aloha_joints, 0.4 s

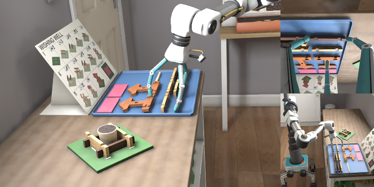R joints 57 71 -71 134 57 -80 5, 494 -297 836, 26 -1 -97, 51 85 13, 130, tips 0 -74 199, 64 41 199, -55 32 201. Torso joints 330. Base. Camera 315 948 1383, 20 -90 -38, -98 -18 -10
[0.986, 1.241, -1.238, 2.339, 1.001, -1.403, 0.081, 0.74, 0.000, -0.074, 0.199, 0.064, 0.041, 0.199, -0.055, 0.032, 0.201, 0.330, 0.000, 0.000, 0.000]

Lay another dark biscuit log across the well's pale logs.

[1.002, 1.238, -1.227, 2.347, 1.021, -1.423, 0.083, 0.65, 0.000, -0.064, 0.200, 0.054, 0.028, 0.200, -0.053, 0.031, 0.201, 0.330, 0.000, 0.000, 0.000]
